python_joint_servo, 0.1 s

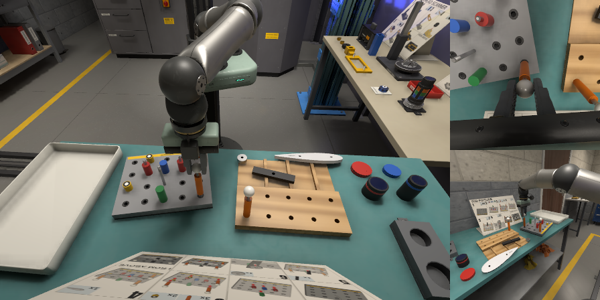R joints -10 69 -67 57 60 84 -25, 693 -184 138, 0 0 -100, 27 96 0, 23. Torso joints 504. Base. Camera 1044 -209 538, -69 19 -70, 27 96 -1
arm.servo_j([-0.171, 1.197, -1.171, 0.990, 1.039, 1.468, -0.440])
arm.gripper.move(0.023)
torso.move(0.504)
base.move(0.000, 0.000, 0.000)

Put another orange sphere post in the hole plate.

arm.servo_j([-0.173, 1.204, -1.164, 0.998, 1.041, 1.454, -0.444])
arm.gripper.move(0.000)
